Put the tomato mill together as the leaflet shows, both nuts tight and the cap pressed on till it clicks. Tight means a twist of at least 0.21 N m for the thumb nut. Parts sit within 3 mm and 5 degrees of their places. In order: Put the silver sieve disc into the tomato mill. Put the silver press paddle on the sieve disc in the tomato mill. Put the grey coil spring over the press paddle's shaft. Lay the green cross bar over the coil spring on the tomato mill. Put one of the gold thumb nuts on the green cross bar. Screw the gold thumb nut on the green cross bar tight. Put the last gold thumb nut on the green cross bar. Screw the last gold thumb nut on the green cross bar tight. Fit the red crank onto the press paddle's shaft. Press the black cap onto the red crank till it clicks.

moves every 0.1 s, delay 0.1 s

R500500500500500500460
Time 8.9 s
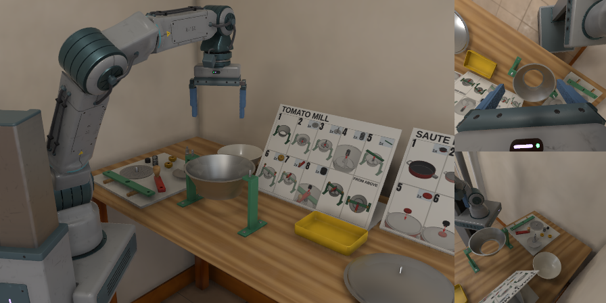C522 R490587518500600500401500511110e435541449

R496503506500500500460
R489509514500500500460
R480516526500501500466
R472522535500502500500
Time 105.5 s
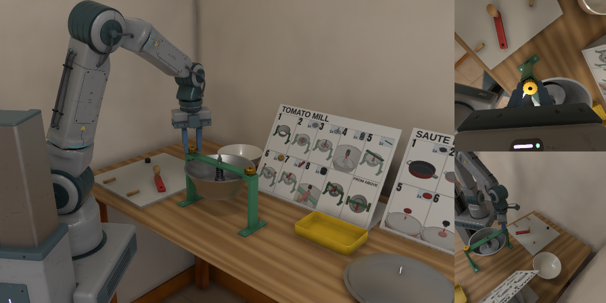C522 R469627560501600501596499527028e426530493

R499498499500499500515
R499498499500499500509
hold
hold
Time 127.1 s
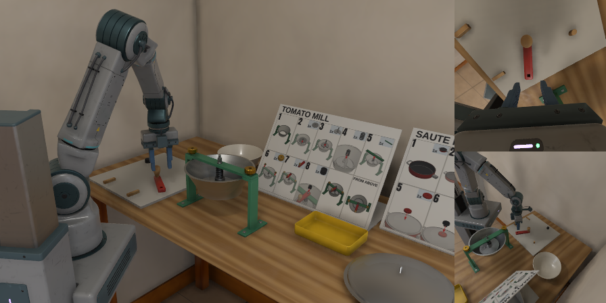C522 R441651577500600500594500533042e436536507

R499514500
R500506500
hold
hold
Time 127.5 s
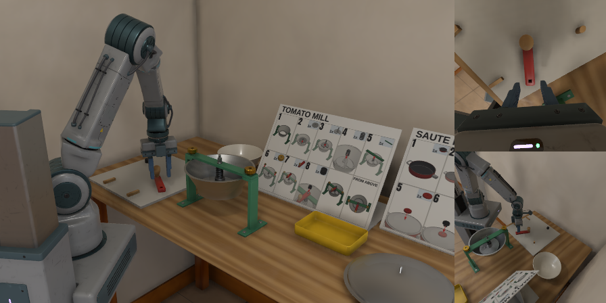C522 R441656577500600500595500531042e440538512

hold
R500507500501501500500
R499515500
R499521500
R500522500
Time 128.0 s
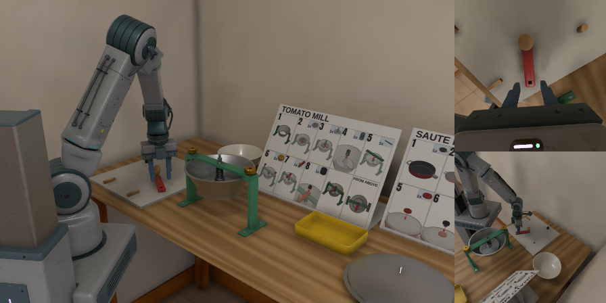C522 R441659577500600501595500530042e441539513

R500518499
R500512499500501500500
R500506500
R500502500500500500500
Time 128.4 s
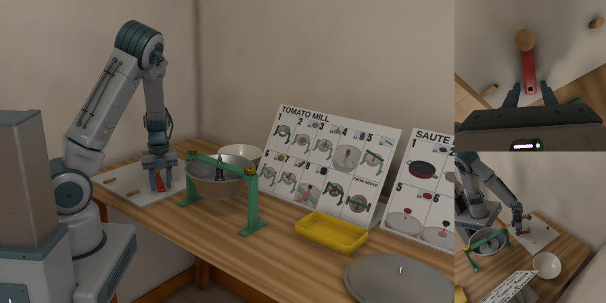C522 R441667577500600501596500529042e444543518

hold
R500499500
hold
hold
R500500500500500500460
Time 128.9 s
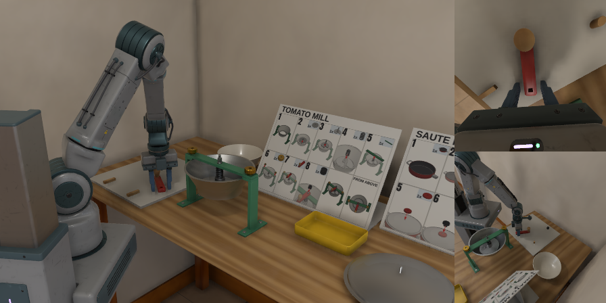C522 R441667577500600501595500530042e444543518

R500500500500500500460
R500500500500500500475
hold
R500493500
